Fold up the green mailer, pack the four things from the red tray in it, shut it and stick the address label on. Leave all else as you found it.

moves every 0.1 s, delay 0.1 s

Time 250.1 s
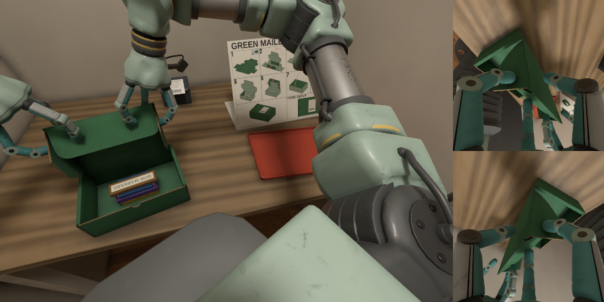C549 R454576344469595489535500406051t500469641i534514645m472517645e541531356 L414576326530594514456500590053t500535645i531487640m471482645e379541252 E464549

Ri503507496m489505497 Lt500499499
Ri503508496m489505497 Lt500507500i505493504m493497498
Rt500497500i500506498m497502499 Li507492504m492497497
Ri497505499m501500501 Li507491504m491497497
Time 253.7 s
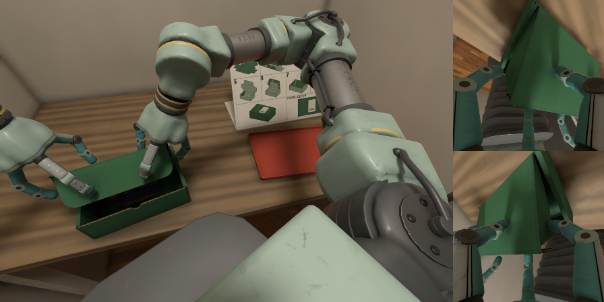C549 R461588322458590490573528437071t500455647i538522647m464521645e549540358 L424588307526596497505502600094t500555646i547473646m452472646e376544248 E464549

R504458524500505495500 L497497503484500505500t500502500i503498500m498499500
R490456533499507492500t500499500m499501501 L497497503484500505500t500506500i505497500m495497500
R478461540498509490500i501501500m498502501 L496498502485500505500t500503500i502499500m498499500
R468476544498510489500 L497500499491500506500t500505500i503498500m496498500
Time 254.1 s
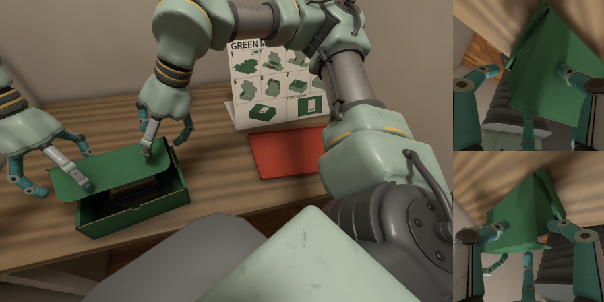C549 R463577329461592492571524434070t500457647i538521647m463521646e551533357 L422587309521595479504521598105t500561646i552470646m448470646e382537257 E464549

R461490546499511489500 L499502496498500506500
R458504543500511489500m499500500 L500502495502500505500
R456514540501511490500
R456525534501511490500 Lt500499501
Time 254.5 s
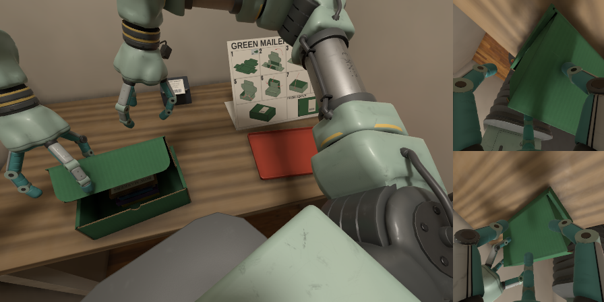C549 R451572345473596493565513425073t500455647i539522647m462522646e537526355 L422587308515595473503527596114t500566646i555468646m444467646e385535259 E464549

R457534528501511490500 Lt500498501
R461543517501511489500 Lt500497501
R466550507502512489500 Lt500496501m501501501
R475555495502512490500
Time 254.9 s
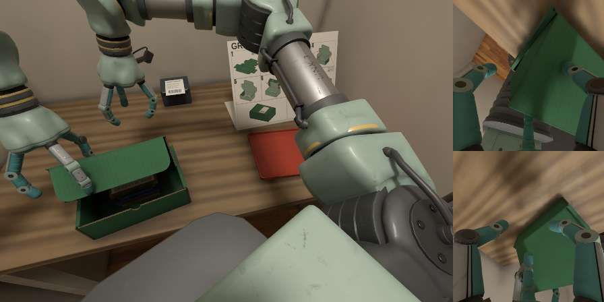C549 R437583355484599496557505418073t500455647i539522647m461522646e517529352 L422587308515595474502526596115t500567647i555468646m443467646e385535259 E464549

R483558488502512491500 Lt500496500m502502500
R492560483502510492500 L501500498t500497500i498502500
R498557482502508493500 Lt500494501i492505501m507504501
R503540484 Lt500493501i491506501m508505501
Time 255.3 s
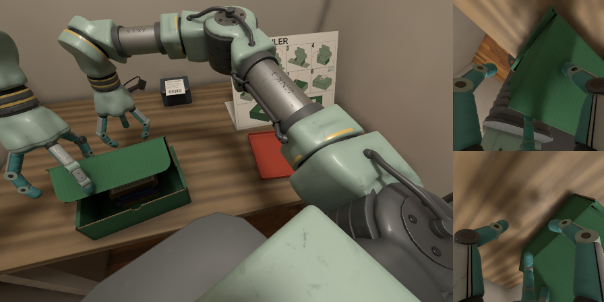C549 R431602353496600499545501411073t500455647i539522647m461522646e504538349 L422587308515595474502526596114t500566647i555468646m444467646e385535259 E464549

R505520487 L501500499500500500500t500492501i492505501m508505501
R504505492 L501500499501500501500t500492500i494503500
L502501500503500502500t500492500i496502500m505504500
L502503500505500503500t500492500i496502500m505504500
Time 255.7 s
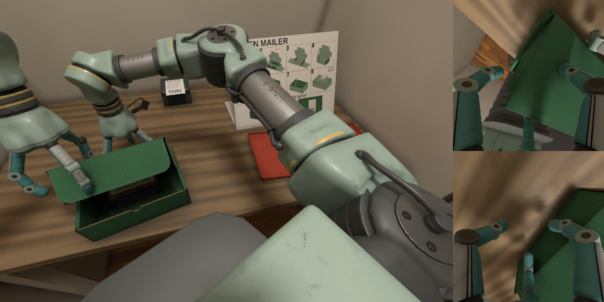C549 R431613349500600500542500409073t500455647i539522647m461522646e502543349 L422588308515596474502526597099t500561647i545474647m449470647e385535259 E464549

L503505499507499504500t500492500i496502500m507505500
L504506498509499505500t500492499i495503499m507505499
L504507496510499506500t500492499i495503499m507505499e493512495
L504508496510500506500t500491499i495503499m506505499e493511494
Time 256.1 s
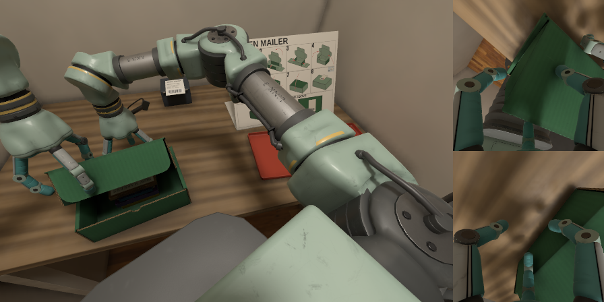C549 R432613348500600500542500409073t500455647i539522647m461522646e502543349 L422589308511598481501519598088t500556647i540477647m454473647e383536257 E464549

L504508496510500506500t500491500i495503499m507505500e493512494
L504507498508500505500t500491500i495503499m507505500e496506496
L503505499506499504500t500492500m507505500e498506499
L502503500504499503500t500493500
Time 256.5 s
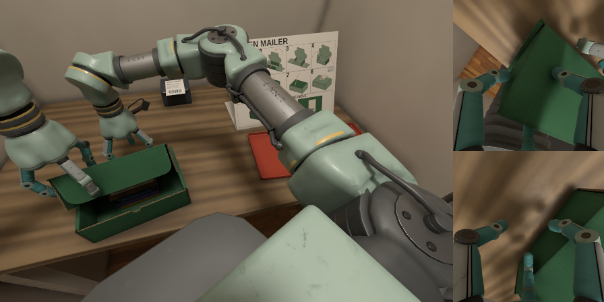C549 R432613349500600500542500409073t500455647i539522647m461522646e502544349 L423592308504600493499507600076t500550646i534480645m458476646e381539255 E464549

L502503501504499503500i498502500
R501499499 L502503501504499502500
L502503502503499502500t500496500
Lt500498500i498502500m501502500
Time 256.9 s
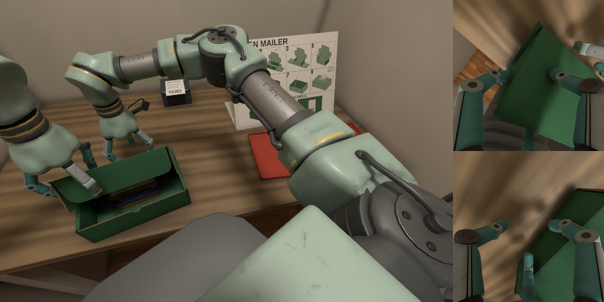C549 R431613349500600500542500409073t500455647i539522647m461522646e502544349 L423593309501600499498501600072t500546646i535479646m461477646e380540255 E464549

Lt500499500i500501500m499501500
Lt500501500i501501500m498500500
Lt500502500i501500500m498500500
Li501499500m498500500
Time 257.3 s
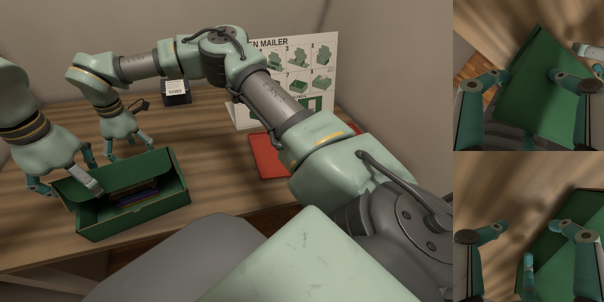C549 R432613349500600500542500409073t500455647i539522647m461522646e502544349 L424594309500600500497500600073t500546646i536479646m461476646e380541255 E464549

Lt500502500i501499500
hold
hold
Lt500498500i498501500m504504500
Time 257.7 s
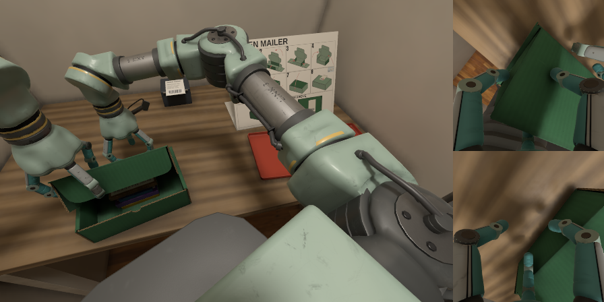C549 R432613349500600500542500409073t500455647i539522647m461522646e502544349 L424594309500600500497500600077t500548646i537479646m458474646e380541255 E464549

Lt500496500i496502500m505505500
Lt500495500i495503500m506505500
R502498500 Lt500496500i496502500m504504500
Lt500498500i498501500m502502500
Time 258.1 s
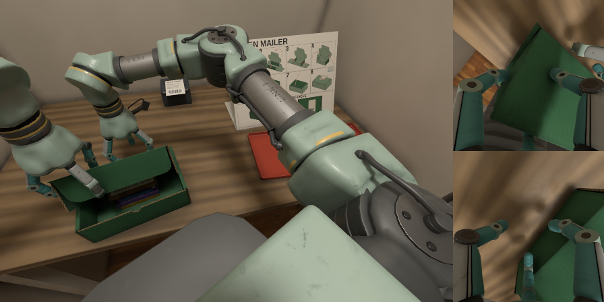C549 R432613349500600500542500409073t500455647i539522647m461522646e502544349 L424594309500600500497500600075t500547646i536479646m460476646e380541255 E464549

Lt500499500i499500500m500501500
R501499499 Lt501500500i501500500
Lm499501500
Lt500501500i501500500m499501500
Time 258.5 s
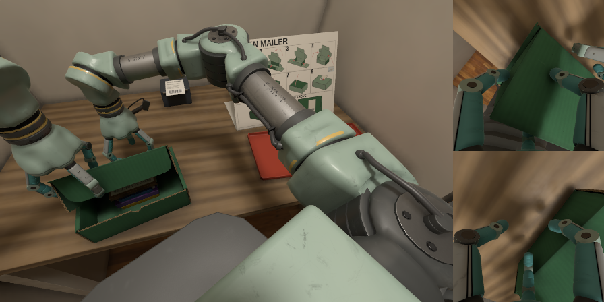C549 R432613349500600500542500409073t500455647i539522647m461522646e502543349 L424594309500600500497500600076t500547647i537479646m459476646e380541255 E464549

hold
Lt500499500i499500500m501502500
Lt500496500i496502500m504504500
L502502495503500502500t500495499i494503499m507505499
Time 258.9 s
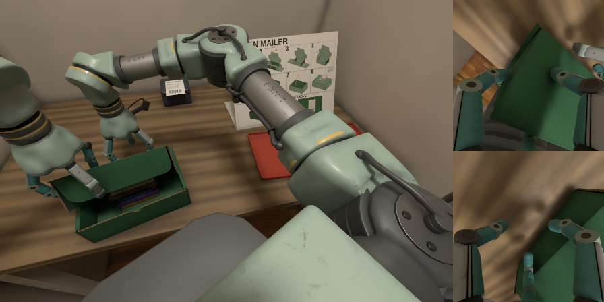C549 R432613349500600500542500409073t500455647i539522647m461522646e502544349 L424594309500600500497500600078t500548646i537479646m458475646e380541255 E464549

L505506489507499504500t500493499i493504499m508506499
L507512484510499507500t500497500i497502500m503502500
L507516482512499508500t500501500i501499500m498498500
L506518484510500507500
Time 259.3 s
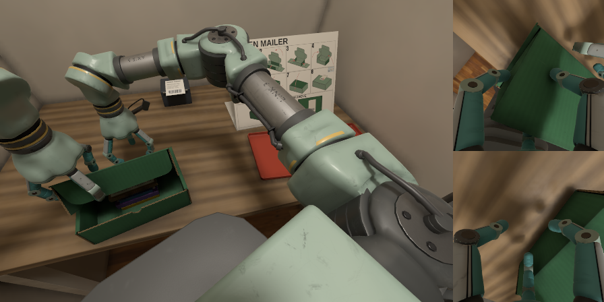C549 R432613349500600500542500409073t500455647i539522647m461522646e502544349 L424595307496600506497493600073t500547646i535480646m461477646e379542253 E464549

L505519485504500503500t500501500i503498500m497498500
L504516488
L503510493498501499500t500497500
hold
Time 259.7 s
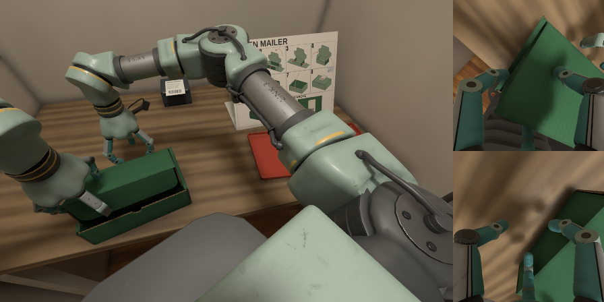C549 R432613349500600500542500409073t500455647i539522647m461522646e502544349 L426601303491598515497485599083t500553646i538478646m457473646e377545251 E464549

L501502498t500495500i496502499m504505500
L501502498498500500500t500493500i492505498m508507499
Lt500492500i492505498
Lt500491500i493504499m509507499
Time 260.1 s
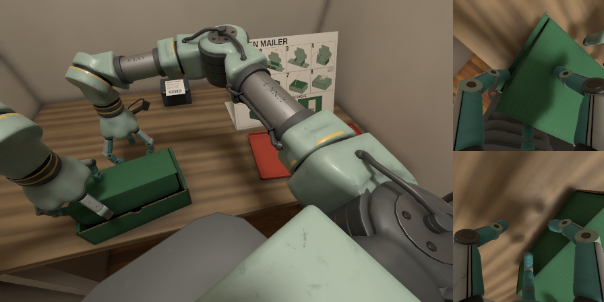C549 R432613349500600500542500409073t500455647i539522647m461522646e502544349 L426602303491598515498485599081t500553646i535480645m457473646e377546250 E464549

Lt500489500i493504498m509507499
Lt500490500i495503498m507506499
Lt500493500i497502499m504504500
Lt500494500i499501499m501502500
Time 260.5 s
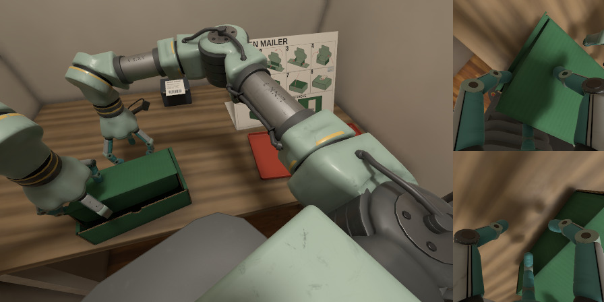C549 R432613349500600500542500409073t500455647i539522647m461522646e502544349 L426602303491598515498485599075t500552646i533481645m461476646e377546250 E464549

Lt500495500m500502500
L501501496495500498500t500496500i501499500m500501500
L502500493492500496500t500499500i507496501m497499500
L502500491488500494500t500501501i512493502m494498501
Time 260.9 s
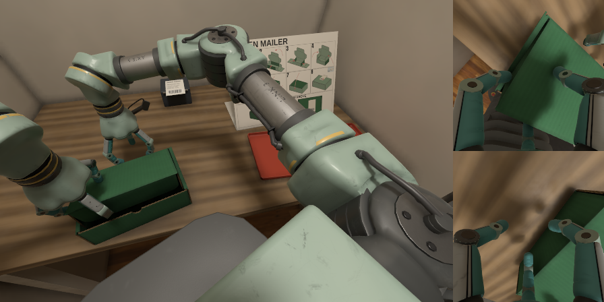C549 R432613349500600500542500409073t500455647i539522647m461522646e502544349 L426602303491599515498485599077t500553646i534481645m460475646e377546250 E464549

L502500490486500493500t500497500i509495501m497500500
L502501493484500491500t500496501i506496501m497501500
L501502496482500490500i501500500m498501499
L501503499483499490500i497502500m502502500
